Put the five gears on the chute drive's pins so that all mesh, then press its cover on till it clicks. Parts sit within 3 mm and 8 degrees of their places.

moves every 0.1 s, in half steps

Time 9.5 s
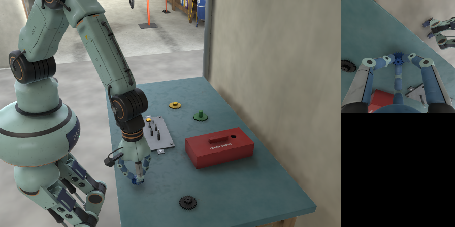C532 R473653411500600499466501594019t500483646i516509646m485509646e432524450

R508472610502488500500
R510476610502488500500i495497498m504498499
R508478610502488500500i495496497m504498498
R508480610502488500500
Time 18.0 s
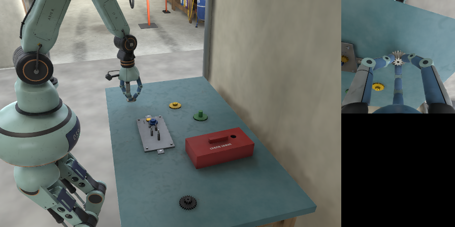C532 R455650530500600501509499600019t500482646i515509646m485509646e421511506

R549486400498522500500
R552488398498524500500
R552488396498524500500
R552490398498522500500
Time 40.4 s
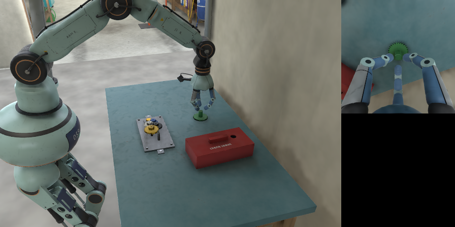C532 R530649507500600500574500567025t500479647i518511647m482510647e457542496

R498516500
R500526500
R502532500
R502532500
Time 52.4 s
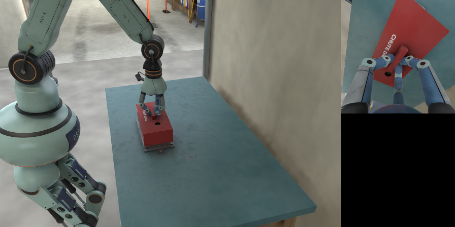C532 R483639479497600499597504523010t500482647i507507644m491506644e427512484

hold
R500500502500500502500
R500502502498496504500
R502506502498496504500i501488497m499490498
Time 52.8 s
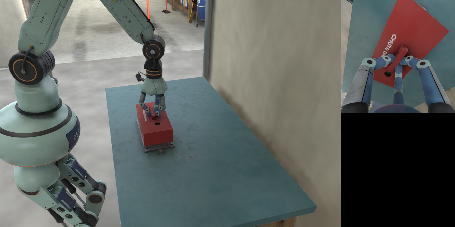C532 R483640479495600498597505525010t500482647i507507644m491506644e428512484

R502508502
R500510500
R500510500
R500510500
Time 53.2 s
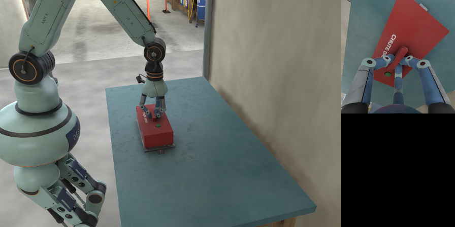C532 R483642480494600498597506525010t500482647i507507644m491507644e430514484

R500508500
R500508500
R500508500
hold
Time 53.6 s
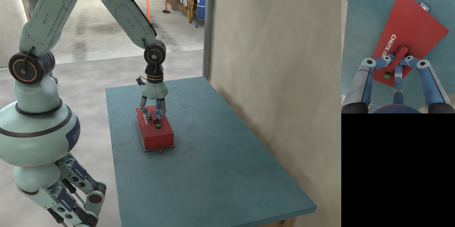C532 R483644480494600498597506525010t500482647i507507644m491507644e431514484

hold
R500500500
hold
Rt500517492i502489498m499491498
R500502500
R500508500
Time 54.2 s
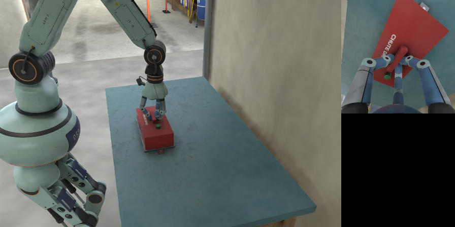C532 R483645480494600498597506525010t500482647i507507644m491506644e431515484

R500512500
R500516500
R500520500
R500522500t500515493i491492493m509494494
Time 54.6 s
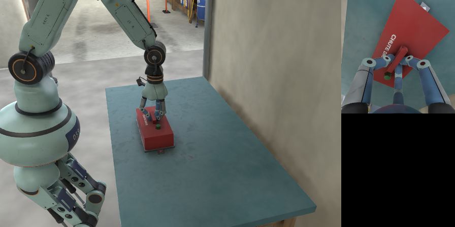C532 R483645480494600498597506525010t500482646i507507644m491507644e432515484

R500522500t500516493i490492493m510493494
Rt500517492i489490491m511492492
Rt500518491i487488490m513489491
Rt500519491i486487489m514488490
hold
R504516501t500510496i493493495m507494495
R504504501t500499500i500499500m499500500
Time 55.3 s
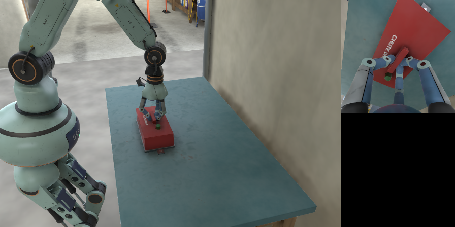C532 R483645479493600498597507525009t500484645i505508643m493508643e432515484

R504498501t500498500i502501500m498501500
R502496500t500496499i504502500m496502500
R500496500t500491500i513506502m489505502
R500496500t500479500i522510503m480510503
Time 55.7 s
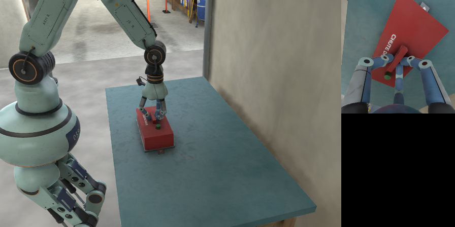C532 R483645479494600498597506525018t500478646i510510643m488510643e431515484

R500492500t500482501i521509503m481509503
R500486500t500490501i515506502m486506502
R498472500500500498500t500499500i508502501m492502501
R496456499503498490500
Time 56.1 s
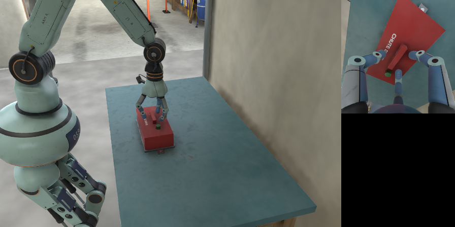C532 R483641479495600498597505525057t500461647i530519647m470518646e429513484

R488440500506500489500i502500500
R476424501503500494500
R465420504
R459426503
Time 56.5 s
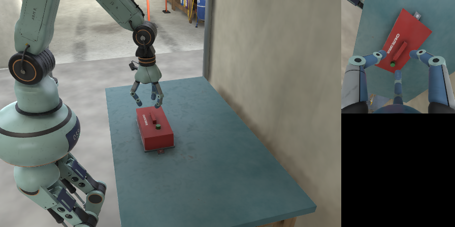C532 R479626480501600500597499525059t500462646i532519647m468518647e414505484

R461442503
R469460502
R482480502
hold
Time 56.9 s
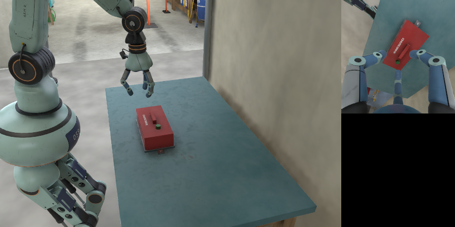C532 R472617480500600500597500525059t500462646i532519647m468518647e403501485

R500498500
hold
hold
hold
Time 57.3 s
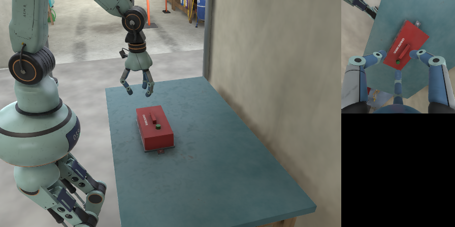C532 R472616480500600500597500525059t500462646i532519647m468518647e403501485

hold
hold
hold
hold
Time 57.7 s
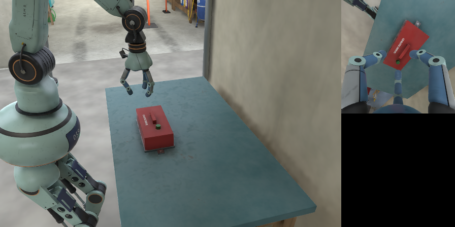C532 R472616480500600500597500525059t500462646i532519647m468518647e403501485

hold
hold
hold
hold
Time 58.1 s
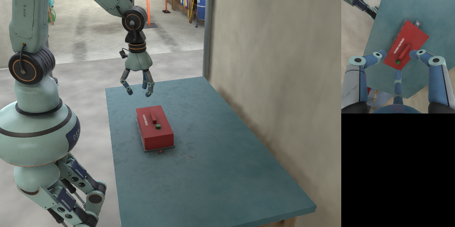C532 R472616480500600500597500525059t500462646i532519647m468518647e403501485

done
